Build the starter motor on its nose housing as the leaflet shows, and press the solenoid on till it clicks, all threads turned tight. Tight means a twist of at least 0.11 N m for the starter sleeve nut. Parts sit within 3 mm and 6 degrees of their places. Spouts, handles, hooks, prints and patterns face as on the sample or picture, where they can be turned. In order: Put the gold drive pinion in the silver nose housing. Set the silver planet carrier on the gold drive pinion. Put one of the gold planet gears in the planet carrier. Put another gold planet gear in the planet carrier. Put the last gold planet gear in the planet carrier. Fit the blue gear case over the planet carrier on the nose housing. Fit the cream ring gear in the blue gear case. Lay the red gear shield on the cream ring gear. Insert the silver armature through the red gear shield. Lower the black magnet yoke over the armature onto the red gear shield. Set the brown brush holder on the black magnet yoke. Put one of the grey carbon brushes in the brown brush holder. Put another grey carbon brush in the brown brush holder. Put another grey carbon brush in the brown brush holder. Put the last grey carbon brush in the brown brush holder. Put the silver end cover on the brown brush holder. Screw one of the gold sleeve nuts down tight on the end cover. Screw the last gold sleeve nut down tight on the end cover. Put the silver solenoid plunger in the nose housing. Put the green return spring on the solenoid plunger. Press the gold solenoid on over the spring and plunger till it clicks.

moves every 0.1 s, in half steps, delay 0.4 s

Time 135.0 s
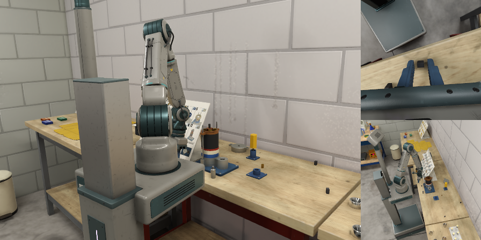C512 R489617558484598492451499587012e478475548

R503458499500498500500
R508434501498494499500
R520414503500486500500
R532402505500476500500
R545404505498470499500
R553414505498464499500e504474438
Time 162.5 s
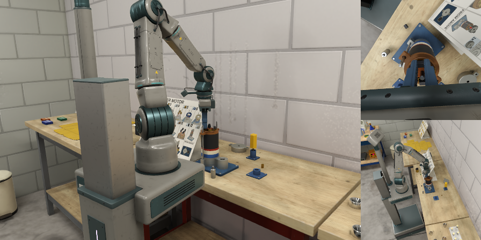C512 R525576559500600500503500600012e472460519

hold
hold
R500500500500500500510
R500500500500500500506
hold
hold
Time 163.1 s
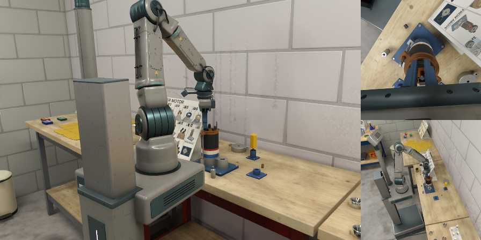C512 R525576559499600500503500600012e472460519

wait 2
R500496500
R498488499
R498470499
R500454500
R500450500
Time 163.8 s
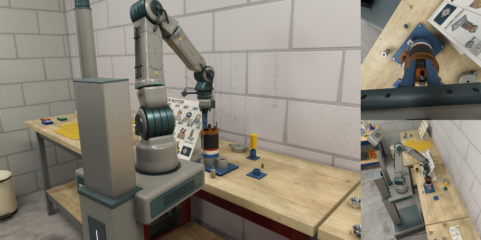C512 R525575559499600500504500600018e472460519

R500456500
R500468500
R502480501
hold
R500498500
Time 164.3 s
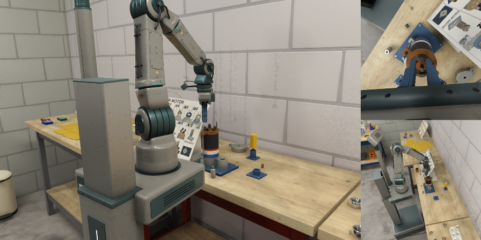C512 R525566559499600500503500600018e475457507

hold
hold
B499500499
B490500490
B475501474
